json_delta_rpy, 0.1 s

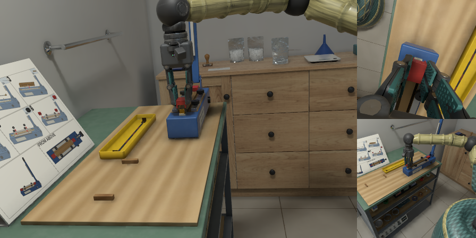R 761 -35 125, 0 0 -100, 97 25 0, 25. Base. Camera 331 888 353, 42 -87 -28, -91 -41 -10

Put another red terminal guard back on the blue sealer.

{"arm": {"position": {"x": 0.1, "y": -0.1, "z": -4.4}, "grip": 0.15}}
